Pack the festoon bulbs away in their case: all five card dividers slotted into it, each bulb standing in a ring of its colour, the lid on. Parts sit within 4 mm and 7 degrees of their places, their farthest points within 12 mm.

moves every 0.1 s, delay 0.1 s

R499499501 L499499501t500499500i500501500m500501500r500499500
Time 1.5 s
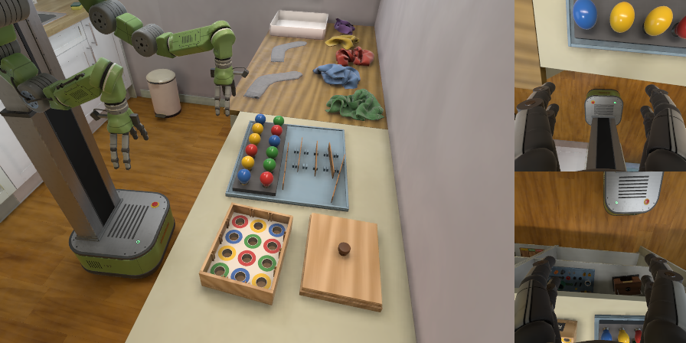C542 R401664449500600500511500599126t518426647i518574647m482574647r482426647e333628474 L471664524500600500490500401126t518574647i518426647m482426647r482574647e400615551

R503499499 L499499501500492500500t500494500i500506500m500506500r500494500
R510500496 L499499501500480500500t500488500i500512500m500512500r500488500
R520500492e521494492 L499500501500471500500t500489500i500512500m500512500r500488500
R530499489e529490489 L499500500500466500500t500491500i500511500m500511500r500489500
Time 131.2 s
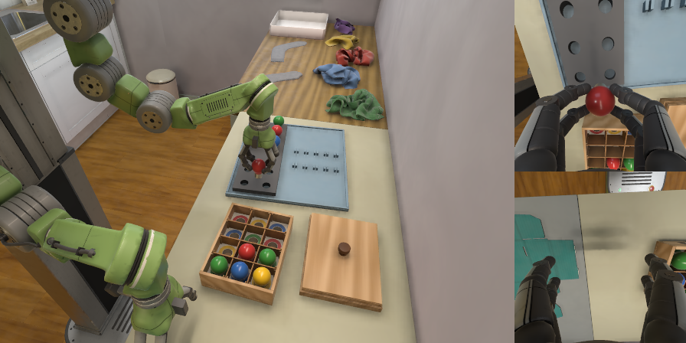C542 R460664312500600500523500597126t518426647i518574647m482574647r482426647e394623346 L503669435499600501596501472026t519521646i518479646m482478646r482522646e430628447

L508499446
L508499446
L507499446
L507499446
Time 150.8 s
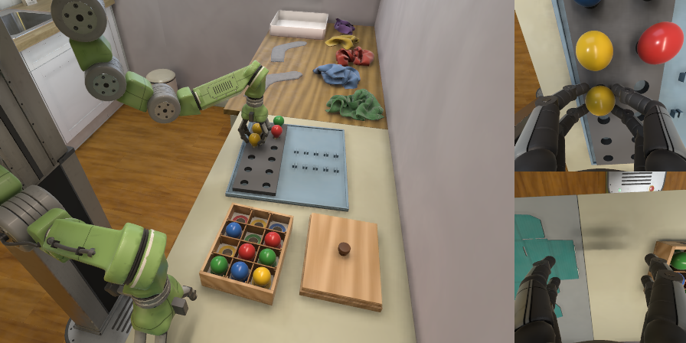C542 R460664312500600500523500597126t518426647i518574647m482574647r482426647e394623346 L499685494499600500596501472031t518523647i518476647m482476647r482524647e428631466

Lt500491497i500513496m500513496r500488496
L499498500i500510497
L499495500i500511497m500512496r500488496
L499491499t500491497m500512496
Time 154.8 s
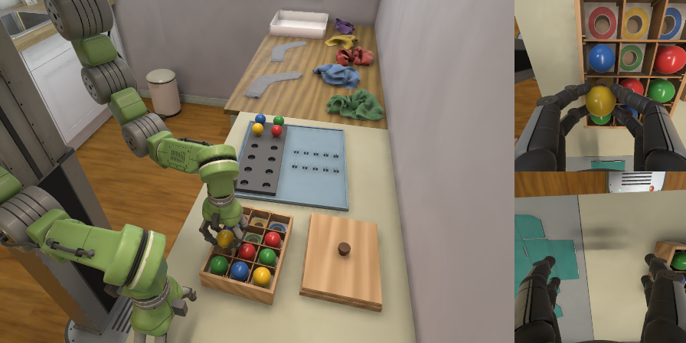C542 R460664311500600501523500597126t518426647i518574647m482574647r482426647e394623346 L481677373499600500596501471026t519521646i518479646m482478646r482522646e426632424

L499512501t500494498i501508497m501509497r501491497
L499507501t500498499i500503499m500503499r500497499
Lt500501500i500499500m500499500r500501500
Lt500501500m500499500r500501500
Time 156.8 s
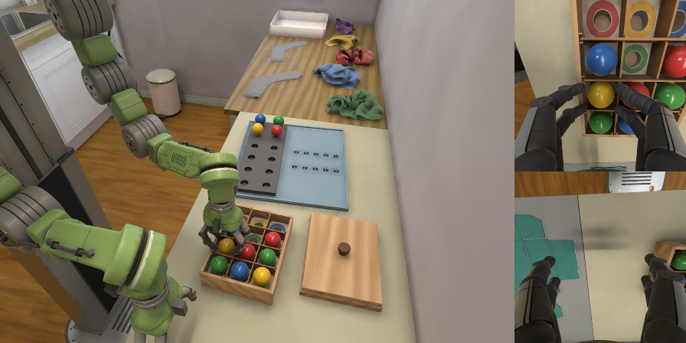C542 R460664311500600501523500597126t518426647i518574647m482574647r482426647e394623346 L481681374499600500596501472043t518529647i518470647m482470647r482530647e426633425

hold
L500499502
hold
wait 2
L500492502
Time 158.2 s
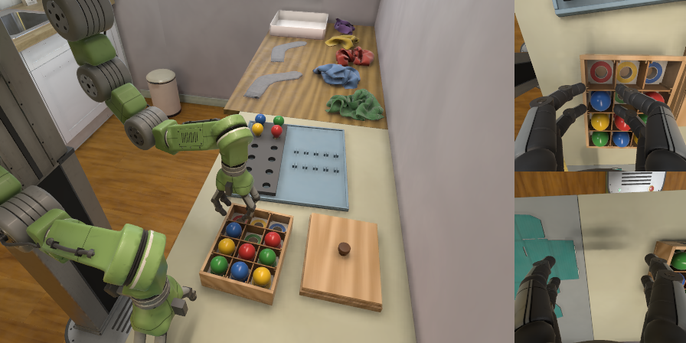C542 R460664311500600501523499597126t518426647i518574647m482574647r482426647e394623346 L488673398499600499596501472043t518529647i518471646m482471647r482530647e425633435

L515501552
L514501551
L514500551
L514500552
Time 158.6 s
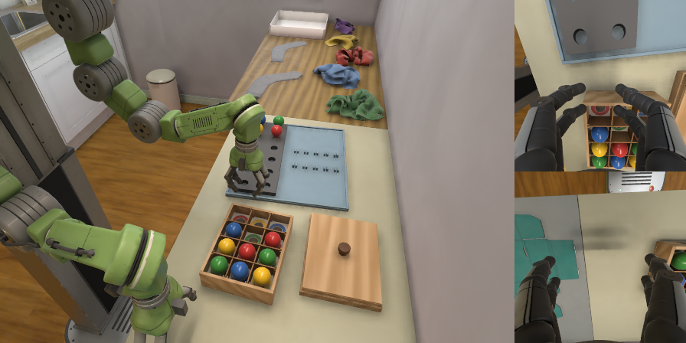C542 R460664311500600501523499597126t518426647i518574647m482574647r482426647e394623346 L495673420499600499596501472043t518529647i518471646m482471647r482530647e425633443

L515500552
L515501552
L515501552
L515500552
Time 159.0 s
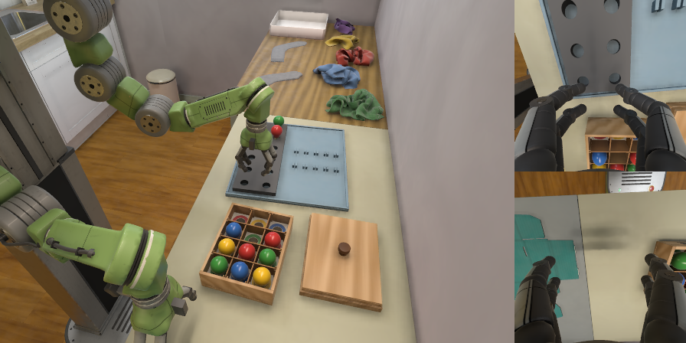C542 R460664312500600501523500597126t518426647i518574647m482574647r482426647e394623346 L501674443499600499596501471043t518529647i518471646m482471647r482530647e428632450

L515499552
L515500552
L514500551
L514500551
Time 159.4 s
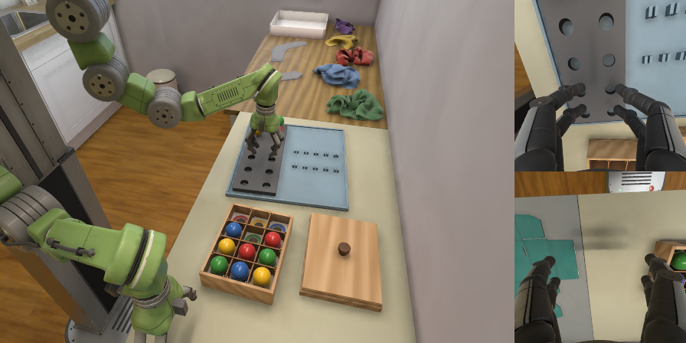C542 R460664312500600500523500597126t518426647i518574647m482574647r482426647e394623346 L508674466499600499596501472043t518529647i518471646m482471647r482530647e434629457

L515500551
L515500552
L514500550
L512499545
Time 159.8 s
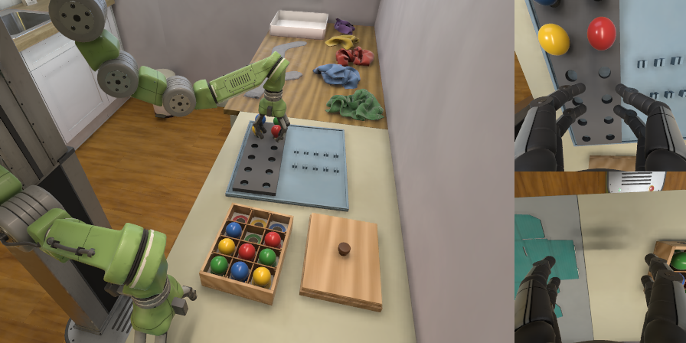C542 R460664312500600500523500597126t518426647i518574647m482574647r482426647e394623346 L515675489499600499596501471043t518529647i518471646m482471647r482530647e442624467

L511499538
L508499528
L505499518
L501499508
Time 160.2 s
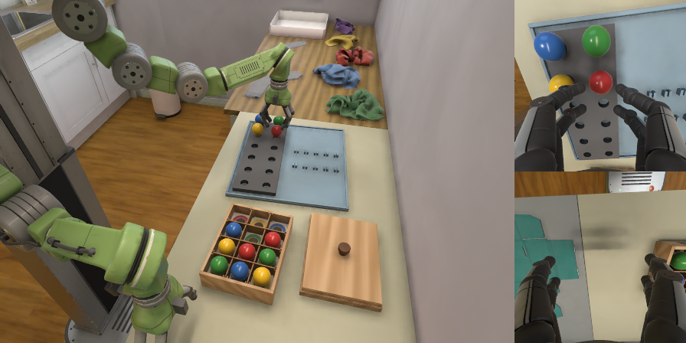C542 R460664312500600500523500597126t518426647i518574647m482574647r482426647e394623346 L519675506499600499596501472043t518529647i518471646m482471647r482530647e449618476

hold
L499498499
hold
L499500499
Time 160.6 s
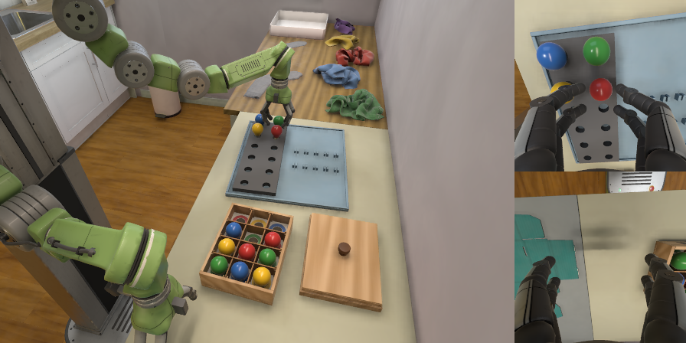C542 R460664312500600500523500597126t518426647i518574647m482574647r482426647e394623346 L520675508499600500596501472043t518529647i518471646m482471647r482530647e450617477

L499505499
L499511499
L499515499
L499516499
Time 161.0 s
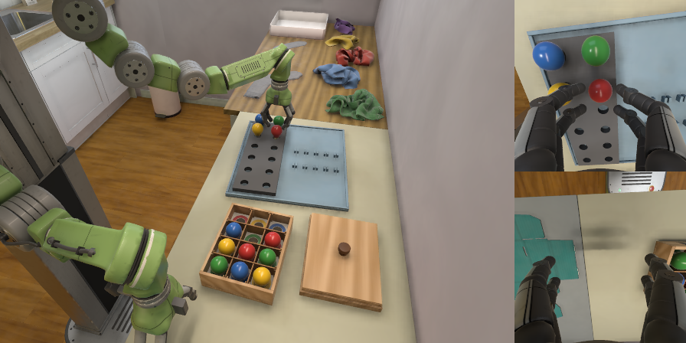C542 R460664312500600500523500597126t518426647i518574647m482574647r482426647e394623346 L520678508499600500596501472043t518529647i518471646m482471647r482530647e450618477

L498515499
L498511500t500496499i500503500m500503500r500497500
L498506500t500494499i500505500m500505500r500495500
L499501500t500494500m500505500r500495500
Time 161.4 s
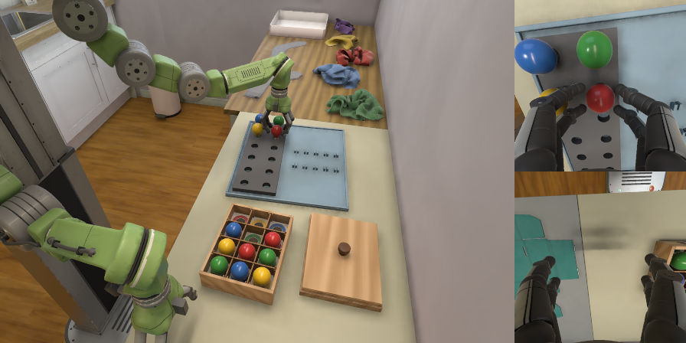C542 R460664312500600500523500597126t518426647i518574647m482574647r482426647e394623346 L520684508499600500596501472042t518529647i518471646m482471647r482529647e450619477

L499500499t500495500i500505500m500505500r500495500
Lt500499500i500502500m500503500r500498500
Lt500496498i500507498m500508498r500493498
Lt500492497i500511496m500513496r500488496
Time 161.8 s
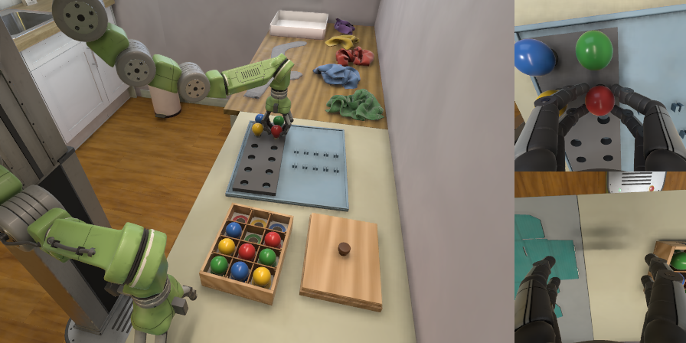C542 R460664312500600500523500597126t518426647i518574647m482574647r482426647e394623346 L520685508499600500596501472031t518523647i518476646m482476647r482524647e450619477

Lt500491497i500513496m500514495r500486495
Li500511497r500488496
L498498499m500512496
L498498498
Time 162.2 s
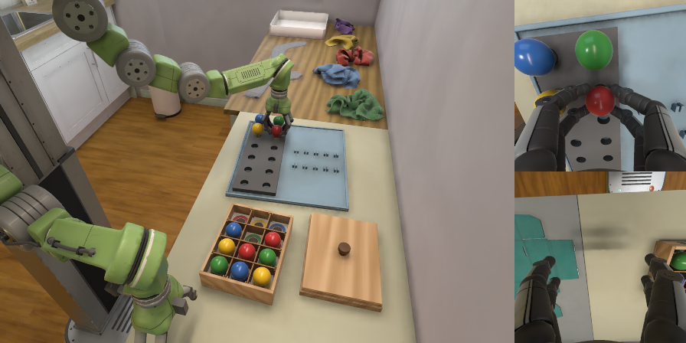C542 R460664312500600500523500597126t518426647i518574647m482574647r482426647e394623346 L520685508499600500596501472027t518521646i518479645m482478646r482522646e450619477

hold
hold
L499495499
L499490499
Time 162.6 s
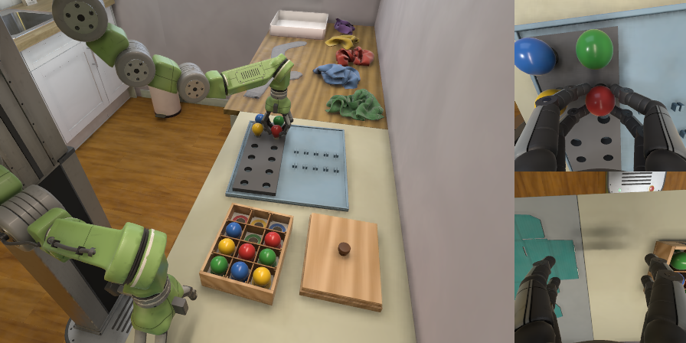C542 R460664312500600500523500597126t518426647i518574647m482574647r482426647e394623346 L520685508499600500596501472027t518521646i518479646m482478646r482522646e449620477

L499484499
L498479498
L496473493
L495469485
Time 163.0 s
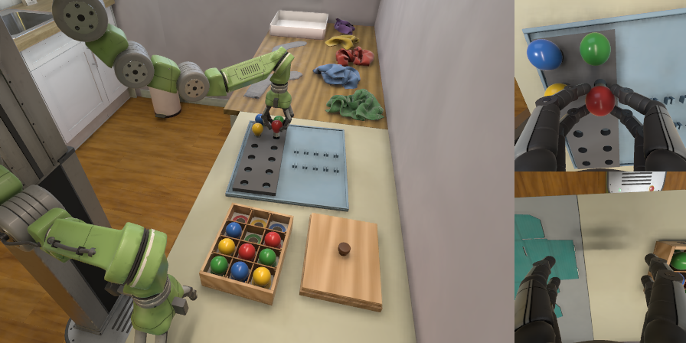C542 R460664312500600500523500597126t518426647i518574647m482574647r482426647e394623346 L520678507499600500596501472027t518521646i518479646m482478646r482522646e449619476

L490476469
L486486455
L483494448
L482498445
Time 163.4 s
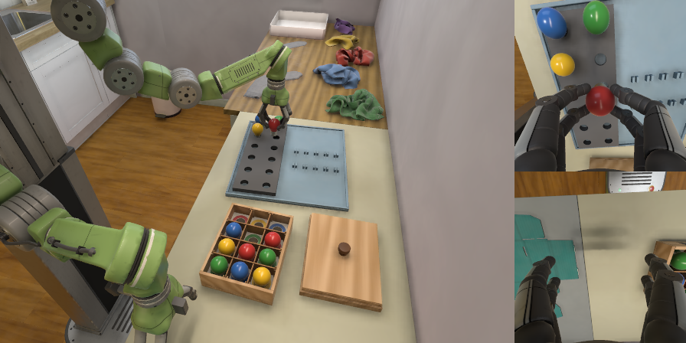C542 R460664312500600500523500597126t518426647i518574647m482574647r482426647e394623346 L516669493500600500596500472027t518521646i518479646m482478646r482522646e445621470

L482500446
L483500446
L483500447
L483500447
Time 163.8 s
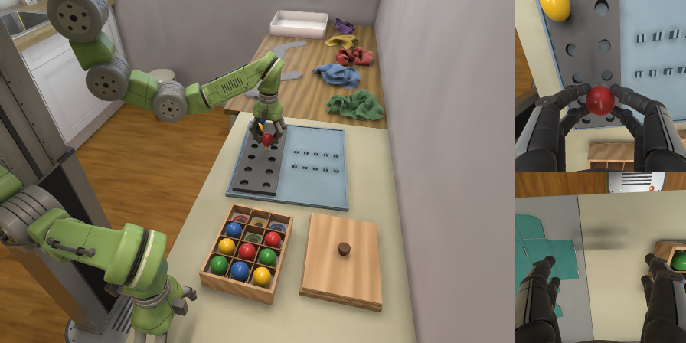C542 R460664312500600500523500597126t518426647i518574647m482574647r482426647e394623346 L509669469500600501596500472027t518521646i518479646m482478646r482522646e436626460

L483500447
L483500447
L483500447
L483499448
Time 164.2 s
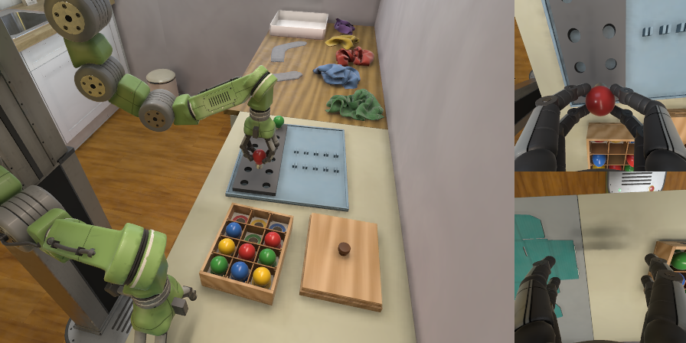C542 R460664312500600500523500597126t518426647i518574647m482574647r482426647e394623346 L502669446500600501596500472027t518521646i518479646m482478646r482522646e429629451

Re501501500 L483499448e492497485
L483500448
L484500448
L484500450
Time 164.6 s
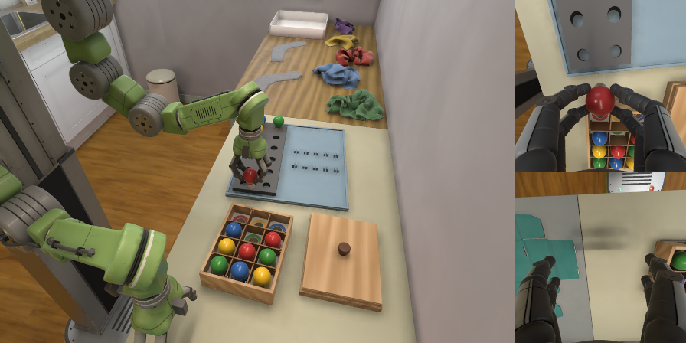C542 R460664312500600500523500597126t518426647i518574647m482574647r482426647e394623346 L495669423499600501596501472027t518521646i518479646m482478646r482522646e425629445

L486500454
L487502461
L490504473
L494505484
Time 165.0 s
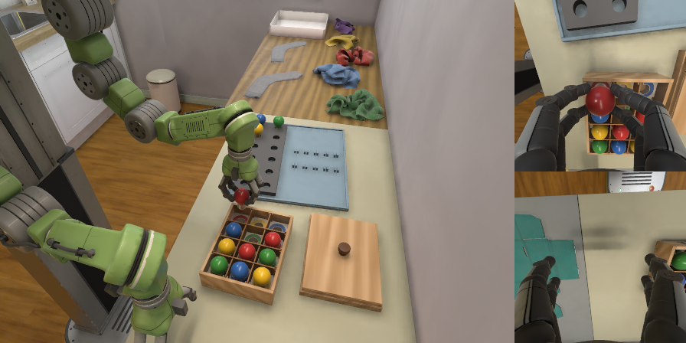C542 R460664311500600500523500597126t518426647i518574647m482574647r482426647e394623346 L490670404499600501596501472027t518521646i518479646m482478646r482522646e425629438

L497503493
hold
hold
hold
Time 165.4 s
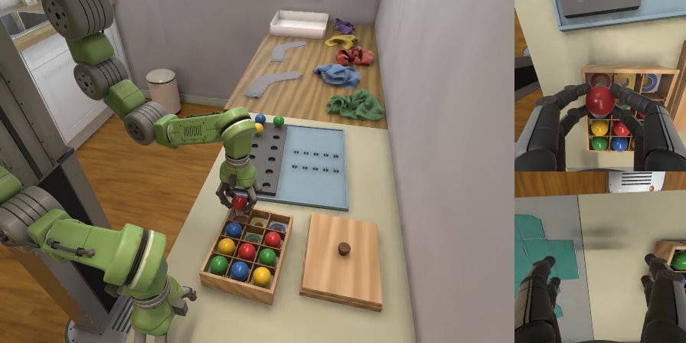C542 R460664311500600500523500597126t518426647i518574647m482574647r482426647e394623346 L489671401499600500596501472027t518521646i518479646m482478646r482522646e425630436

hold
hold
L499500502
hold
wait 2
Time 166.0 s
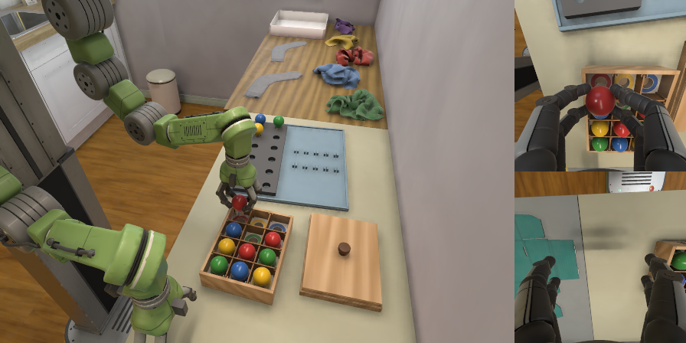C542 R460664311500600501523500597126t518426647i518574647m482574647r482426647e394623346 L489671401499600500596501472027t518521646i518479646m482478646r482522646e425630437

L500507500e501509499
L500514500e500511500
L499517500
L499517500
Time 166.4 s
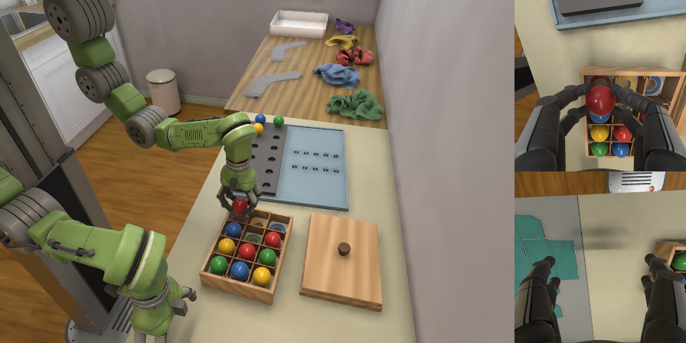C542 R460664311500600500523500597126t518426647i518574647m482574647r482426647e394624346 L489675401499600500596501472027t518521646i518479646m482478646r482522646e425633437

L499516501
L499512501t500495499i500508498m500509498r500491498
L499506501t500498499i500503499m500503499r500497499
Lt500501500i500499500m500499500r500501500
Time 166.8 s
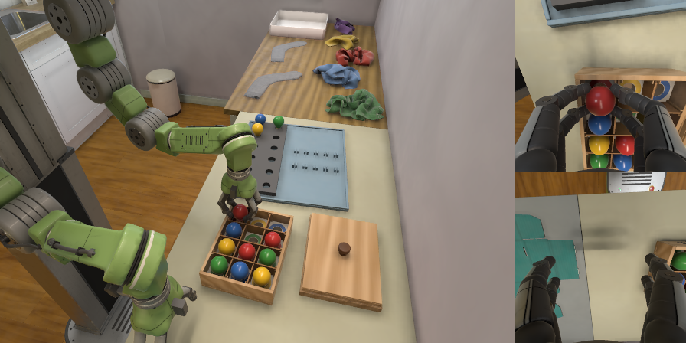C542 R460664311500600500523500597126t518426647i518574647m482574647r482426647e394624346 L489682401499600500596501472027t519522646i518479646m482478646r482522646e424635437

Lt500501500i500499500m500499500r500501500
Lt500502500i500498500m500499500r500502500
Lt500503500i500498500m500498500r500503500
Lt500504500i500496500m500496500r500505500
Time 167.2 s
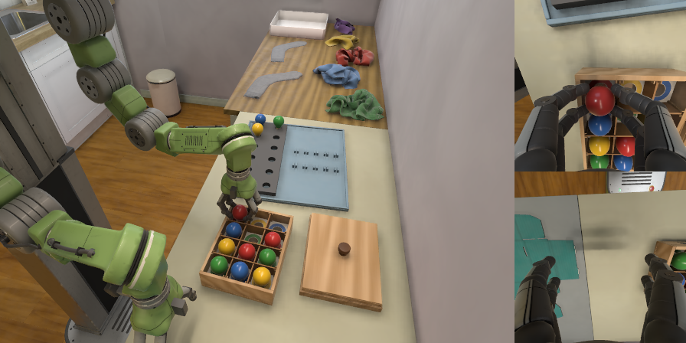C542 R460664311500600500523500597126t518426647i518574647m482574647r482426647e394624346 L489682401499600500596501472031t519523646i518476646m482476646r482523646e423636437

Lt500505500r500505500
Lr500505501
Lt500505501m500497500r500505501
Lt500505501i500500499
L500498500i500501500m500497500
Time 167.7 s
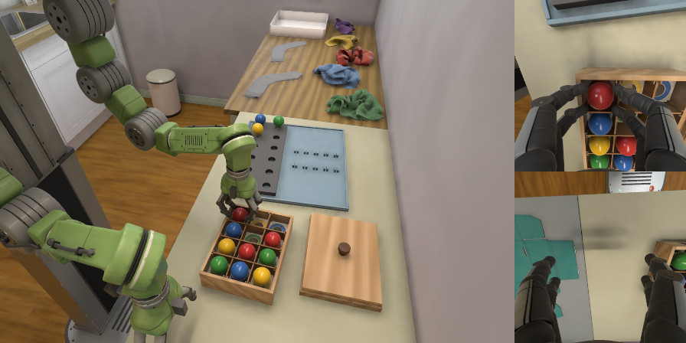C542 R459664311500600500523500597126t518426647i518574647m482574647r482426647e394624346 L489682401499600500596501472036t519525645i518473646m482473646r482526646e423636437

L500496500t500505501r500504501
L500496500t500505501m500499500
Lt500499500i500499500r500501500
L498499501t500499500i500498500r500499500
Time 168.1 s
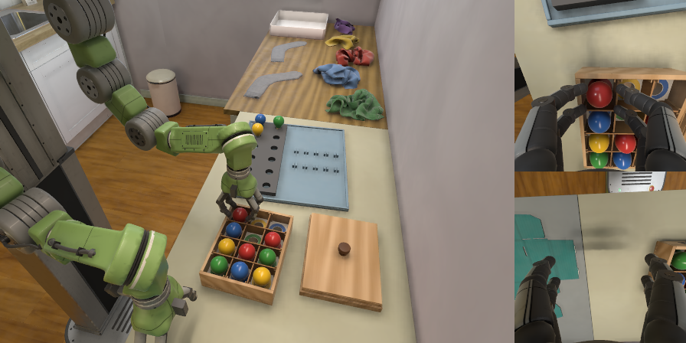C542 R460664311500600501523500597126t518426647i518574647m482574647r482426647e394624346 L489681401499600500596501472040t519530646i518474646m482471646r482530647e424635437

Li500498501
Li500498501
hold
L500496502
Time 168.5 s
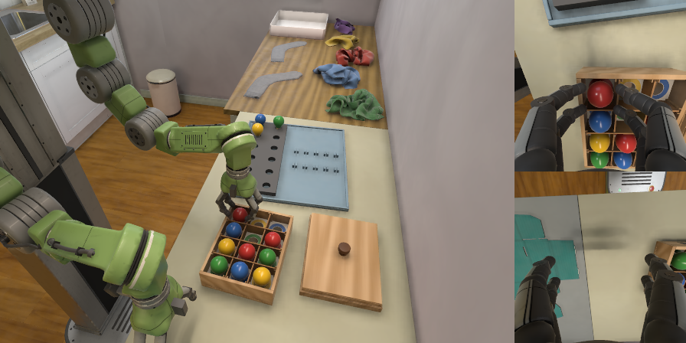C542 R460664311500600500523500597126t518426647i518574647m482574647r482426647e394624346 L489681401499600500596501472041t519529646i518471647m482471646r482529646e424635437

L500490503m500500501
L501484511
L502480524
L503484537t500500501
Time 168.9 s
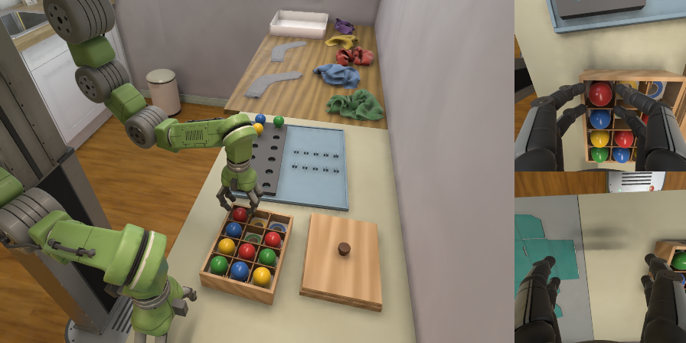C542 R460664311500600501523499597126t518426647i518574647m482574647r482426647e394624346 L490676404499600500596501471042t519529646i518471647m482471647r482529646e424634438

L504492546
L505499551
L506501552
L506501553
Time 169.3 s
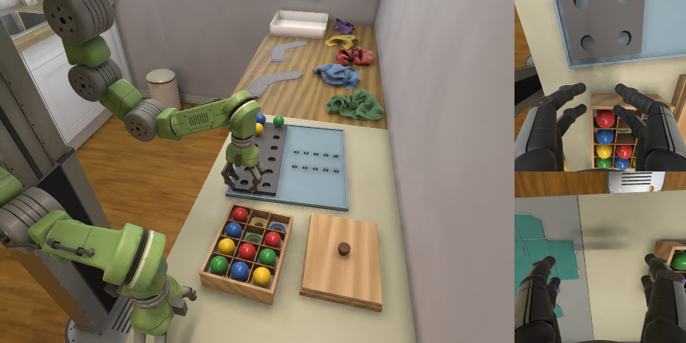C542 R460664312500600501523499597126t518426647i518574647m482574647r482426647e394624346 L492673424499600499596501472042t519529647i518471647m482471647r482529646e422633444

L506500552
L506501551
L505501551
L505501552
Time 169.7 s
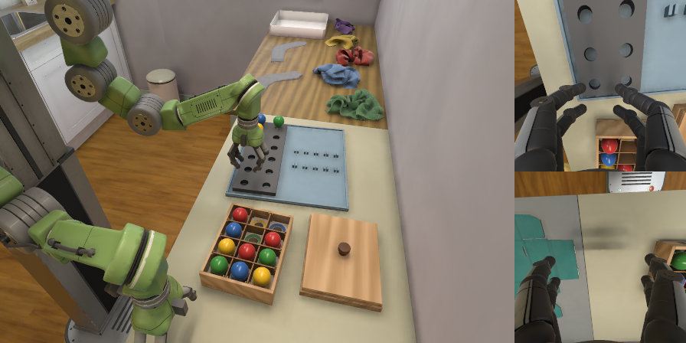C542 R460664311500600501523500597126t518426647i518574647m482574647r482426647e394624346 L495673447499600499596501472042t519529647i518471647m482471647r482529646e421632451

L506500552
L506500552
L506500552
L505500551
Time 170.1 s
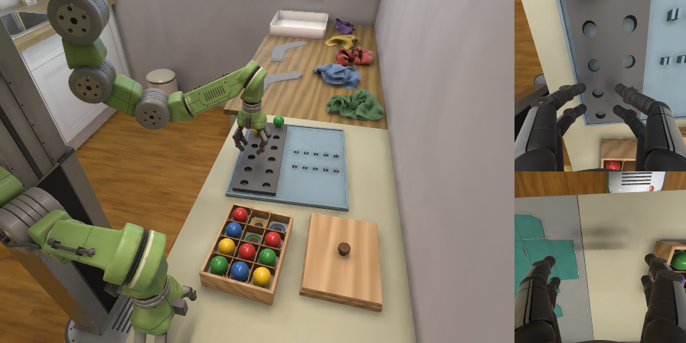C542 R460664312500600501523500597126t518426647i518574647m482574647r482426647e394624346 L497674470499600499596501472042t519529647i518471647m482471647r482529646e423631457

L506500552
L506500551
L505500550
L505500548
